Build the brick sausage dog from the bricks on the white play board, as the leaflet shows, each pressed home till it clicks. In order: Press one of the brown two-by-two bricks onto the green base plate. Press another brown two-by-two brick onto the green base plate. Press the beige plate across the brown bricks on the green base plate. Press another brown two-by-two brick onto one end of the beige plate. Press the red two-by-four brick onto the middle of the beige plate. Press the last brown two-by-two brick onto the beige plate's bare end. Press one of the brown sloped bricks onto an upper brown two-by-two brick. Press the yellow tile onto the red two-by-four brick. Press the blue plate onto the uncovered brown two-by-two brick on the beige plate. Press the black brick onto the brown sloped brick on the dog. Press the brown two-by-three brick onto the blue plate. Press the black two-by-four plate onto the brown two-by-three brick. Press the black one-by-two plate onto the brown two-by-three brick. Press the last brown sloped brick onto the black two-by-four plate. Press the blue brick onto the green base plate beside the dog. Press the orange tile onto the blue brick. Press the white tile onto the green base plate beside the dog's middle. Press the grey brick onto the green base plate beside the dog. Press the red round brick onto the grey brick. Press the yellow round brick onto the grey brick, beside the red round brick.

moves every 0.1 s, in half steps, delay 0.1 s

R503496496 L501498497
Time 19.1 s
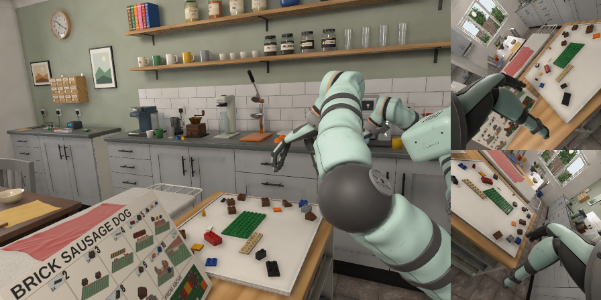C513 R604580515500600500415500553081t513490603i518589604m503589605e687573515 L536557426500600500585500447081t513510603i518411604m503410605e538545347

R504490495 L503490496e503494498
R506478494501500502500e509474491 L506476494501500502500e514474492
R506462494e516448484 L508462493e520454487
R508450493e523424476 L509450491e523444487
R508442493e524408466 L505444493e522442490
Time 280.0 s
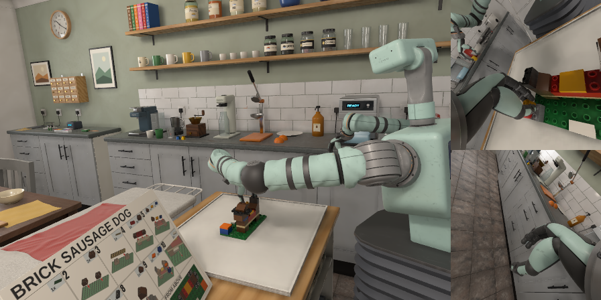C513 R620601609497600502471497596041t513513604i520566605m505566605e702570587 L512622534499600499404498472007t513472604i519455604m505449605e516573463

hold
hold
L499498494505500488500
L498502492507500480500
L499506494505500484500
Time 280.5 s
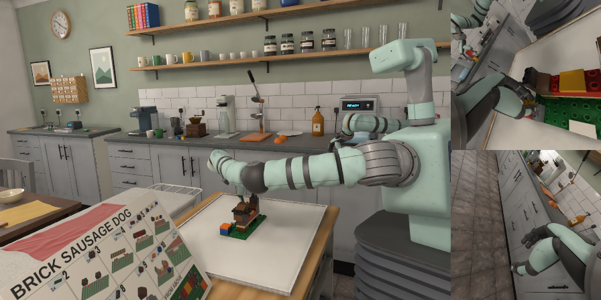C513 R620601609497600502471498596041t513513604i520566605m505566605e702570587 L512623533505600501404505472007t513472604i520455605m505449605e517575464

L499508498e511520515
L500506500e510520513
L502504499500500500500e509514511
L502502499e509510511
L500502500t499491498e508506514
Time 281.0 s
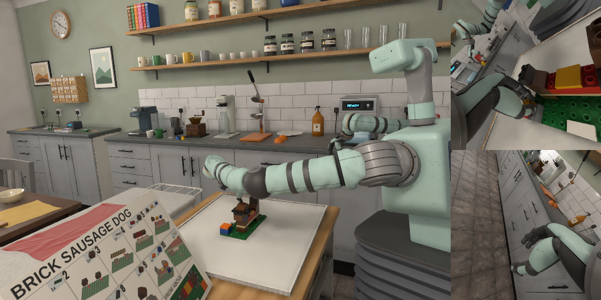C513 R620601609497600502471497596041t513513604i520566605m505566605e702570587 L511624533510599502404510472007t513472604i520454605m505449605e518579466

L499502498t499490497m500508497e505504509
L497502495t499489496i499502499
L501502493m499509496
L503502494t500490497m499508496
L505502497m499509496
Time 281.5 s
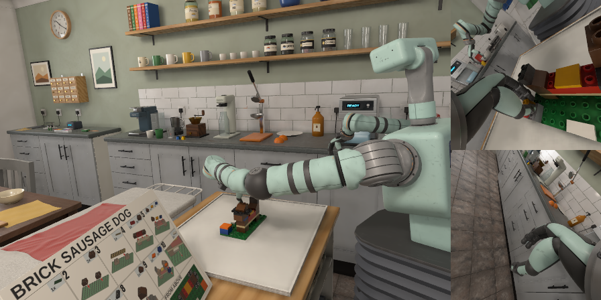C513 R620601609497600502471498596041t513513604i520566605m505566605e702570587 L511624533510600502404510472007t512471604i519455604m505449605e518579465

L504502500
L502502499
L498502497
L498506497
L501510497
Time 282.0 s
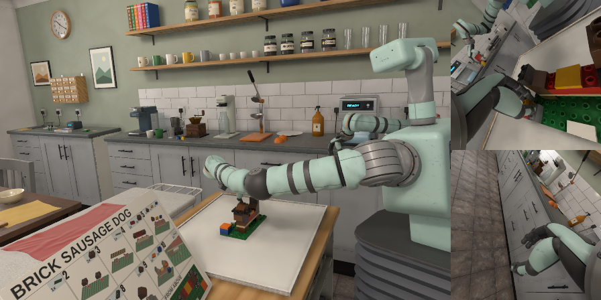C513 R620601609497600502471498596041t513513604i520566605m505566605e702570587 L511625533510599503404510472007t513471604i519454604m505449604e519579466

L501514497
L500516496
hold
hold
L501502497499500498500t498490497i500501500
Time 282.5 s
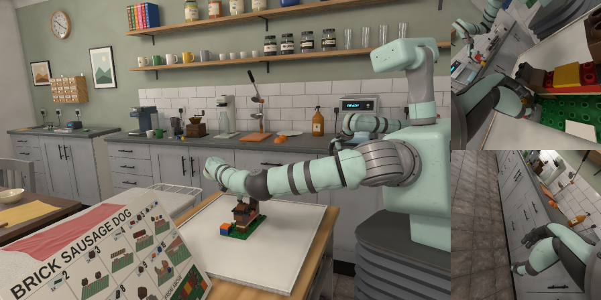C513 R620601609497600502471498596041t513513604i520566605m505566605e702570587 L512626533510599503404510472006t514471604i519455604m505450604e519580466

L501498497501500497500
hold
L500500496501500497500
L500502496t496490497e507510508
Le507514508
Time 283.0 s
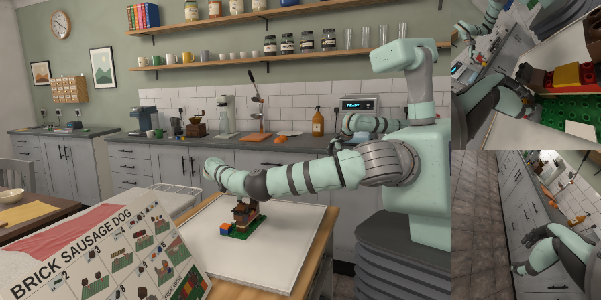C513 R620601609498600502471498596041t513513604i520566605m505566605e702570587 L512626533512599503405512472006t514470604i519455605m505449604e519580466

hold
L499504498
hold
L500504496
hold
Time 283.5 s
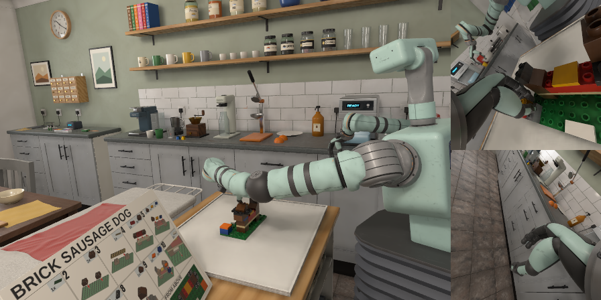C513 R620601609497600502471498596041t513513604i520566605m505566605e702570587 L512626533512599504405513472006t513471605i519455604m505449604e519582466

L502504495
hold
L503504498i500502499m500508497
L502502499
L499504498
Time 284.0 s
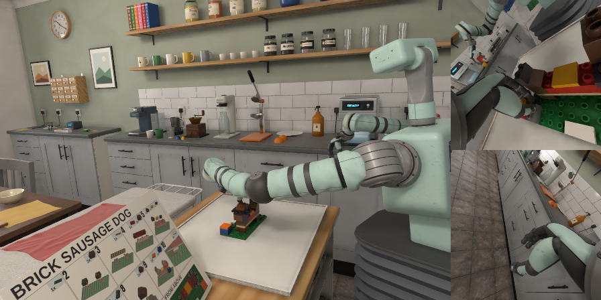C513 R620601609497600502471498596041t513513604i520566605m505566605e702570587 L512626533512599503405513472006t512471605i519457604m505449604e519582466

L499506498
L501508497
hold
hold
L501498497
L501490497
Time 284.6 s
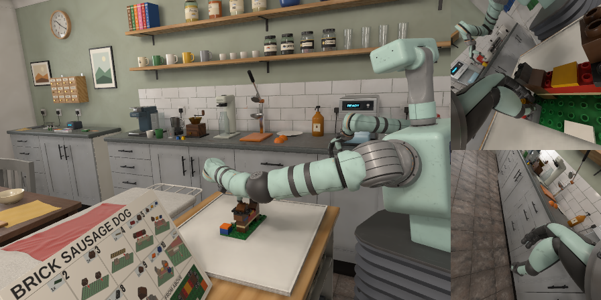C513 R620601609497600502471498596041t513513604i520566605m505566605e702570587 L512626533512599503405512472005t512470604i519457604m505449604e519582466

L502486499
L503484498502500499500
L503488496
hold
hold
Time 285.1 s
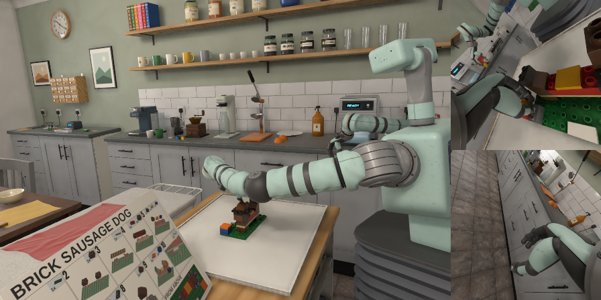C513 R620601609497600502471498596041t513513604i520566605m505566605e702570587 L512624533512599504405513473005t512470604i519457604m505448605e519581465

hold
L500500496
L498502492
L498504492
L500504496
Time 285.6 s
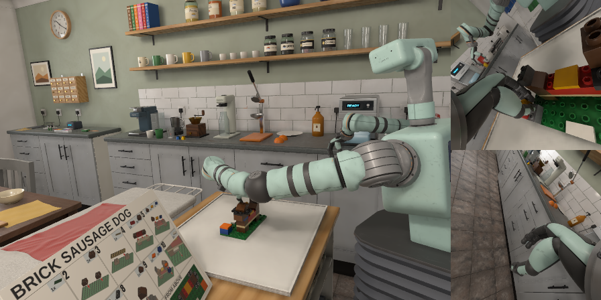C513 R620601609497600502471498596041t513513604i520566605m505566605e702570587 L511624533512599504405513473005t512470604i519457604m505448605e519581465

L503504496
L503504498
hold
L500498500
L499498498
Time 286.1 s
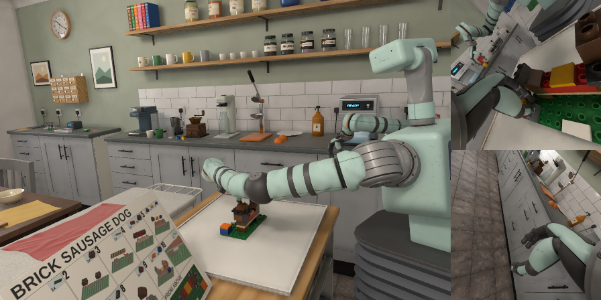C513 R620601609498600502471498596041t513513604i520566605m505566605e702570587 L511626533513599504405513472005t512470604i519457604m505448605e519582465

L500498496
L502498495
L504498495t500491497
hold
L503498498
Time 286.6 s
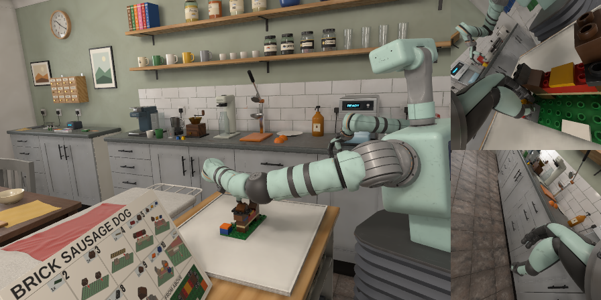C513 R620601609498600502471498596041t513513604i520566605m505566605e702570587 L511626532512599504405513473005t511471604i519457604m505448605e519582465

L502498499
L499498498
hold
L501500497
hold
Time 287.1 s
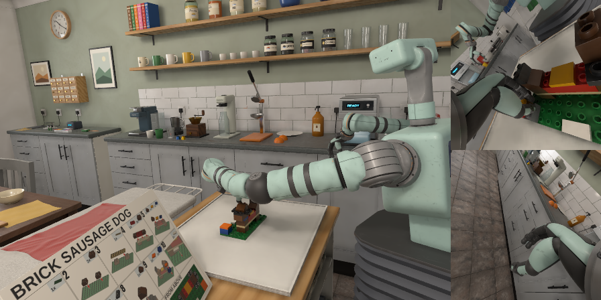C513 R620601609497600502471498596041t513513604i520566605m505566605e702570587 L511626532512599504405513473005t512470604i519457604m505449605e519582465

hold
L501500497
L501502497
L501504497
L501506497
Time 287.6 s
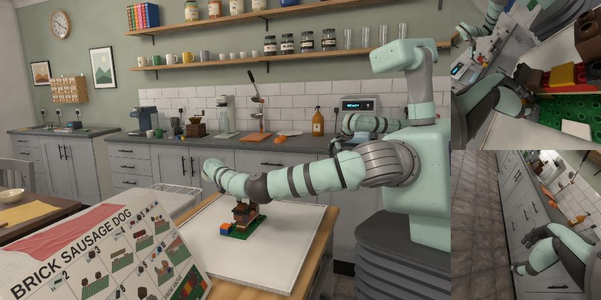C513 R620601609497600502471498596041t513513604i520566605m505566605e702570587 L511626532512599504405513473005t512470604i519457604m505449605e519582465

hold
hold
L501504497
L501506497
L501506497
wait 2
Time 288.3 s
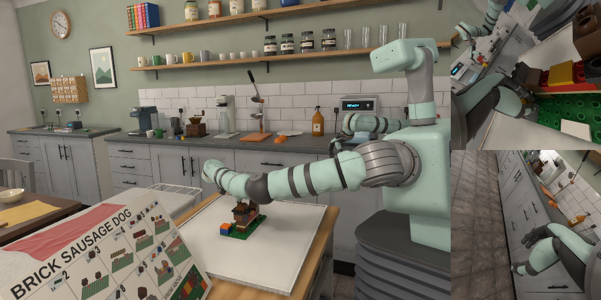C513 R620601609497600502471498596041t513513604i520566605m505566605e702570587 L511627532513599504405513473005t512471604i519457603m505449604e519583465

L501500497t500495499m500504499
L501496497t499500500m500501500
L502494499t500501500i500499500m500499500
Lt500502500i500498500m500498500
L503496496i500497500
Lt500502500i500496501m500497500
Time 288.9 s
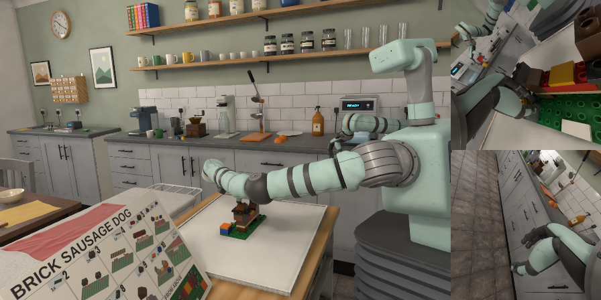C513 R620601609498600502471498596041t513513604i520566605m505566605e702570587 L511627533512599504405513473009t512473605i519456603m505447605e519582465

Lt500504500i500496501m500497500
Li501493501
Li501493501
Lm500500501
Li500496501
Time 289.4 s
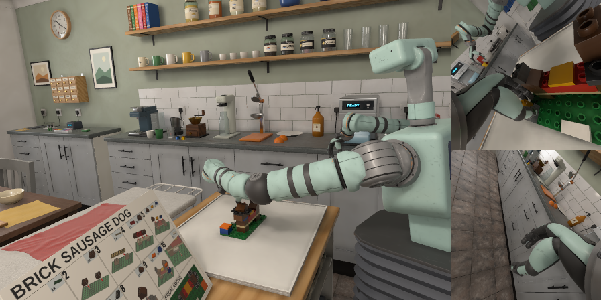C513 R620601609498600502471498596041t513513604i520566605m505566605e702570587 L511627533512599504405513473019t512477605i520448605m505444605e519582465

L501496497t500502499i500496500m500499500
L501492497t500501500
L501486497i500498500
L503478496
L503470498
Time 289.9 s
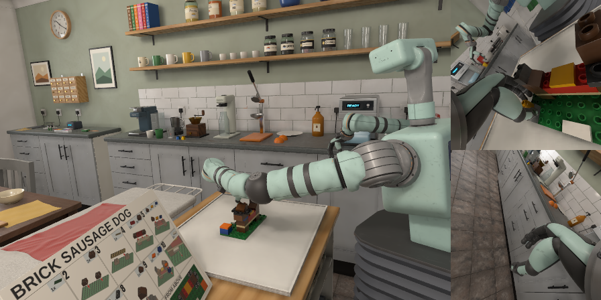C513 R620601609498600502471498596041t513513604i520566605m505566605e702570587 L511625533512599504405513473023t512478605i520443605m505443605e519581464

L502466499
L502468499499500503500t500496500i500503500m500502501
L502480499498500508500t500494500i500505500m500504501
L501492502497500511500t500494500i500505500m500504500
L502498503496500514500t500494500i500505500m500506500
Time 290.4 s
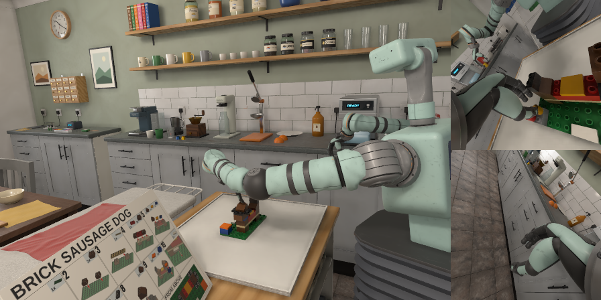C513 R620601609498600502471498596041t513513604i520566605m505566605e702570587 L511618533508600503404509472016t512474605i520446605m505445606e518578464

L502498503494500515500t500495500i500505500m500506500
L503496501497500511500t500495500i500505500
L502496499t500494500i500506500m500506500
Lt500494500i500506500m500506500
Li500506500m500506500
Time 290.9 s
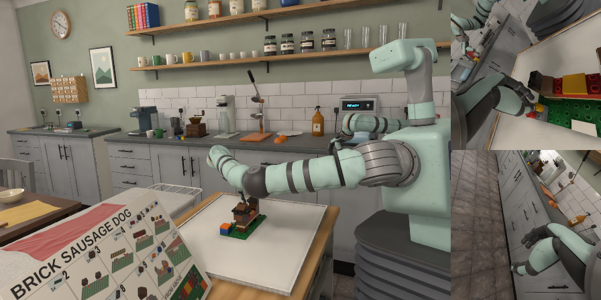C513 R620601609497600502471498596041t513513604i520566605m505566605e702570587 L511619534500600500404500472001t512467605i520453606m505453606e518577464

Lt501495499i499503499m500502499
Lt501492497i499505498m500504498
Lt501490496i498505498m500505497
Lt502485493i498508497m500508496
Lt502484493m499508496
Li498508497
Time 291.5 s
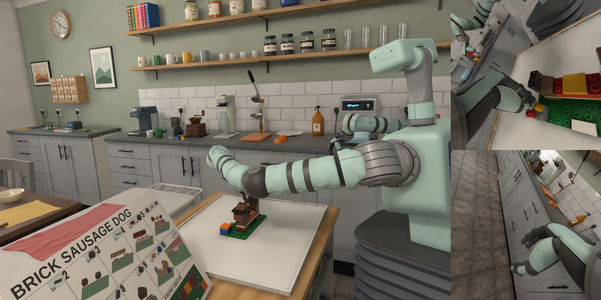C513 R620601609498600502471498596041t513513604i520566605m505566605e702570587 L511619534500600500404500472000t513461604i520458605m506458605e518577464

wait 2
Lt502487495
Lm500506497
Lt501489495i497507497m500505497
Lt501491496i498505498m501504498
hold
Lt501490496i498506498
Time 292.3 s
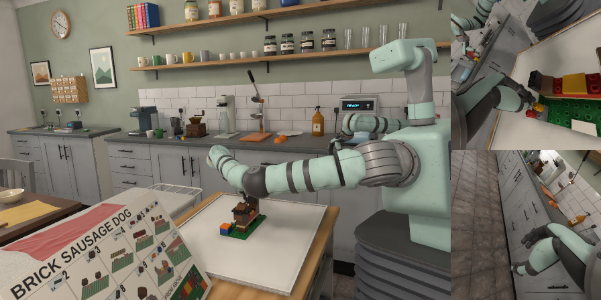C513 R620601609498600502471498596041t513513604i520566605m505566605e702570587 L511619534500600500404500472000t513461604i520457606m505458605e518577464

Lt501491496
Lt500492497i498506498m499504498
Lt500495498i499505498m499503499
Lt500494498
Lt500494498i499503499
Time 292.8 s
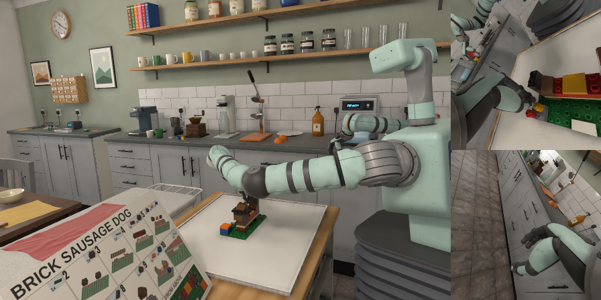C513 R620601609498600502471498596041t513513604i520566605m505566605e702570587 L511619534500600500404500472000t512463604i520459605m505458605e518577464

Lt501494498m500502498
Lt501495498
L501500497m500502499
L501504497t501492497i499504498m500503498
L502506499499500498500t501490496i498505498m500505498
L502508499t501491497m500504498
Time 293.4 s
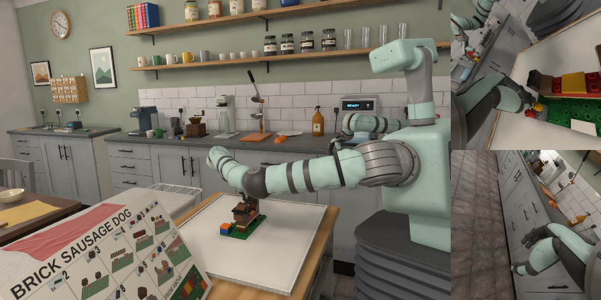C513 R620601609498600502471498596041t513513604i520566605m505566605e702570587 L511620534500600500404500472000t513462604i520459605m506458605e518578465

L501508497
L503508496t501492498i499503499m499503499
L503510496t501487496i499504498m499504498
hold
Lt502486495i499505498
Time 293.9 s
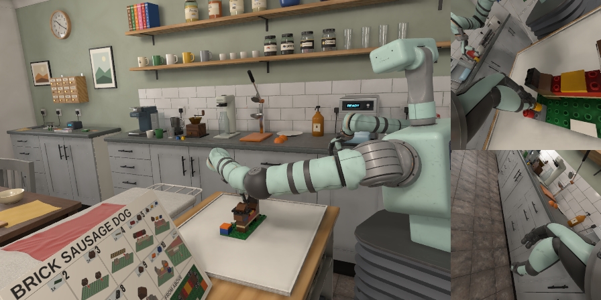C513 R620601609497600502471498596041t513513604i520566605m505566605e702570587 L511621534500600500404500472000t512463605i519460605m505460604e518578465

L501508497500500500500t502485494m500504498
Lt502484494
Lt502483494i498505498m499505498
L501506497t502482492i498506497m499505497
L503500496
L503490498t502484494i499503499m500504498
L502480499t501494497i500497500m500499499
L503460496t500502499i500497500m500497500
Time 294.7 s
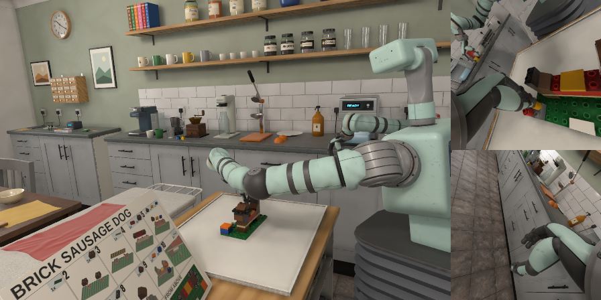C513 R620601609498600502471498596041t513513604i520566605m505566605e702570587 L511620534500600500404500472000t513461604i520460605m505459604e518578465

L502434492500498500500t500512500i500490500m500490501
L496424481500490500500t500517500i500485500m500486501
L491430459500472500500t500521501i500481500m500485501
L487446439502458499500t500520500i500480500m500481500
L483462429501452497500t500520500i500480500m500481500
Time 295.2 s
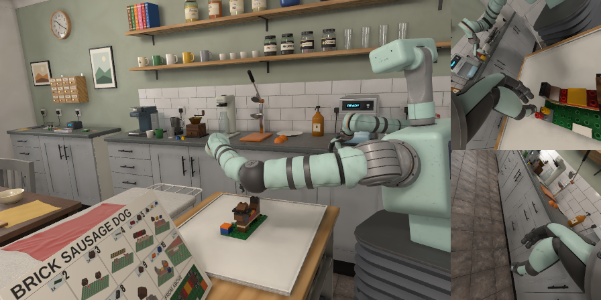C513 R620601609497600502471498596041t513513604i520566605m505566605e702570587 L510604528499600500409499458023t512479605i520443606m505443605e513570451

L481474426501448497500t500519500i500481500m500480500
L483480425499448498500t500515500i500486500m500486500e497480392
L483484425499448498500e506474391
L481488426501446497500e513470396
L481492426499446498500
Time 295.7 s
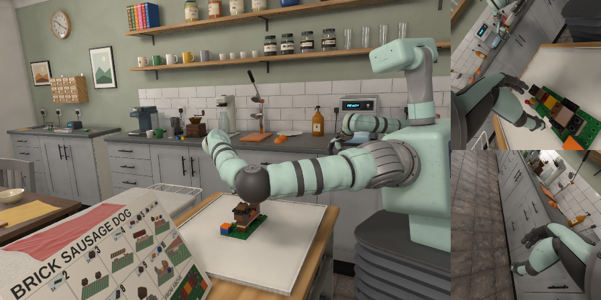C513 R620601609497600502471498596041t513513604i520566605m505566605e702570587 L505598508500600500440500420069t512501605i520420606m505420605e513564420

L484496426500448500500
L484498426500448500500
L484498426499448498500
L484500426500448500500
L484504426500448500500
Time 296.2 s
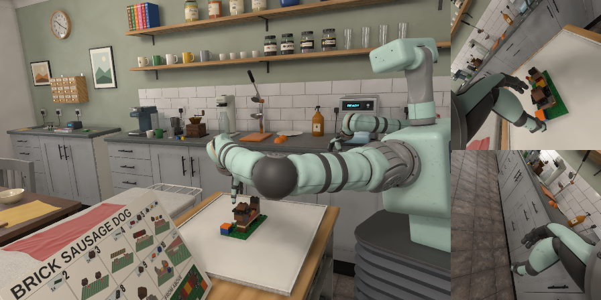C513 R620601609498600502471498596041t513513604i520566605m505566605e702570587 L500598488500600500487500401070t512502604i520420606m505420605e525546397

L485510428500448500500
L485514428500448500500
L484518431500452500500
L488524441500458500500
L491528455500470500500
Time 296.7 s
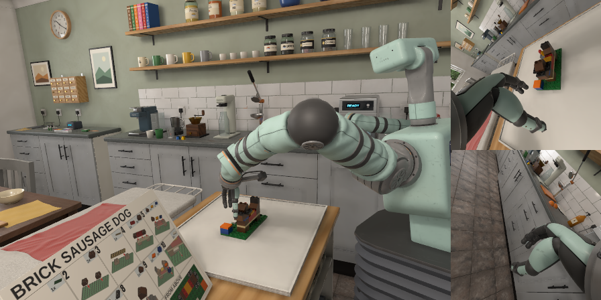C513 R620601609498600502471498596041t513513604i520566605m505566605e702570587 L496602469500600500534500406070t512502604i520420606m505420605e539523394

L494526473500482500500
L498518488500492500500
L502506495
hold
hold
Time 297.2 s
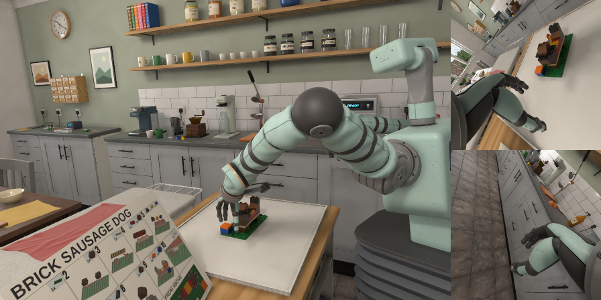C513 R620601609498600502471498596041t513513604i520566605m505566605e702570587 L494608464500600501545501411070t512502604i520420606m505420605e539521395

hold
hold
hold
hold
hold
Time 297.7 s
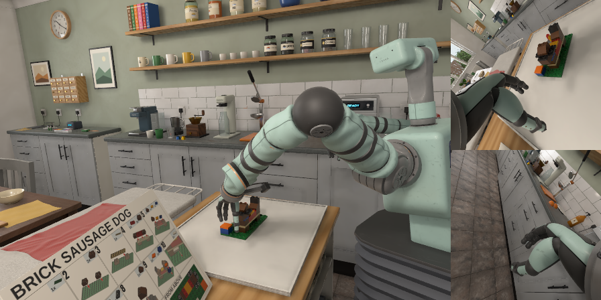C513 R620601609498600502471498596041t513513604i520566605m505566605e702570587 L495607464500600501545500411070t512502604i520420606m505420605e539521395

hold
hold
hold
hold
hold
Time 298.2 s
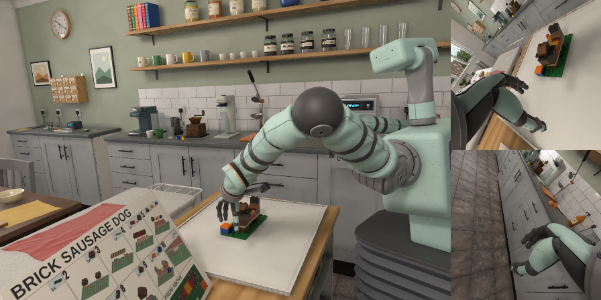C513 R620601609498600502471498596041t513513604i520566605m505566605e702570587 L495607464500600501545500411070t512502604i520420606m505420605e539521395

done
